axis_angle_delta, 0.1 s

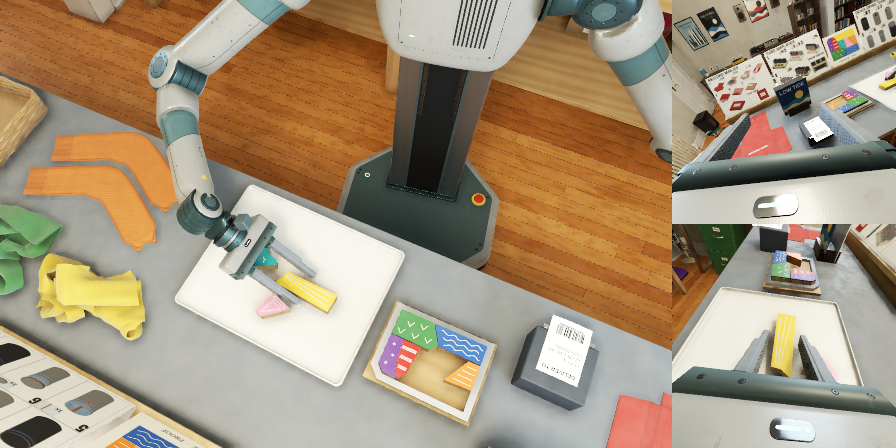R 576 -179 35, 18 80 -58, 97 -23 0, 55. L 453 483 342, 88 -35 -33, -42 -89 -19, 128. Base. Camera 905 39 1115, -40 -16 -90, -27 96 -4

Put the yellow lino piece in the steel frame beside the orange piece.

right position: 0.0 0.0 0.0; gripper: 2.7
left position: 0.0 0.0 0.0; rotation: -0.18 -0.97 -0.16 0.1
base: 0.0 0.0 0.0
